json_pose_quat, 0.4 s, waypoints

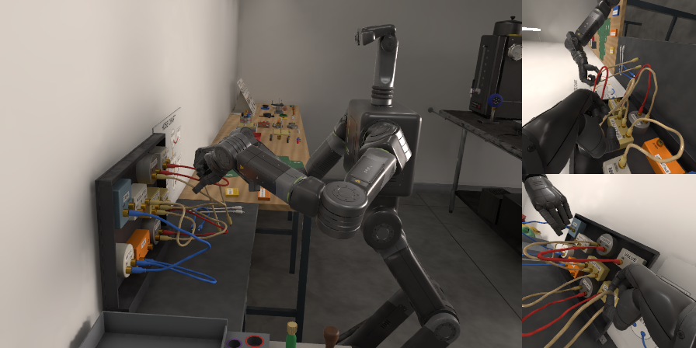R 545 -13 1043, 29 49 -82, 67 51 54, 0, tips 16 40 104, 19 50 108, 7 45 63, -10 43 56, -22 42 51. L 520 219 1083, 71 -13 -69, 17 98 0, 13, tips 18 -27 106, 17 -67 107, 6 -43 75, -10 -41 66, -22 -39 59. Base. Camera 317 1442 1513, 2 -96 -29, -100 -4 4
{"right": {"position": [0.545, -0.013, 1.043], "rotation": [0.030, 0.397, 0.869, 0.295], "gripper": 0.000, "thumb": [0.016, 0.040, 0.104], "index": [0.019, 0.050, 0.108], "middle": [0.007, 0.045, 0.063], "ring": [-0.010, 0.043, 0.056], "little": [-0.022, 0.042, 0.051]}, "left": {"position": [0.520, 0.219, 1.083], "rotation": [0.390, 0.080, 0.917, -0.036], "gripper": 0.013, "thumb": [0.018, -0.027, 0.106], "index": [0.017, -0.067, 0.107], "middle": [0.006, -0.043, 0.075], "ring": [-0.010, -0.041, 0.066], "little": [-0.022, -0.039, 0.059]}, "base": [0.000, 0.000, 0.000]}

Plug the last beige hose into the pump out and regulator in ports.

{"right": {"position": [0.511, -0.023, 1.026], "rotation": [0.028, 0.399, 0.866, 0.299], "thumb": [0.019, 0.045, 0.103], "index": [0.021, 0.043, 0.104], "middle": [0.007, 0.044, 0.063]}, "left": {"rotation": [0.386, 0.083, 0.918, -0.042], "gripper": 0.014, "thumb": [0.018, -0.025, 0.107], "middle": [0.006, -0.043, 0.074], "ring": [-0.010, -0.041, 0.067], "little": [-0.021, -0.039, 0.060]}, "base": [0.001, 0.000, -0.001]}
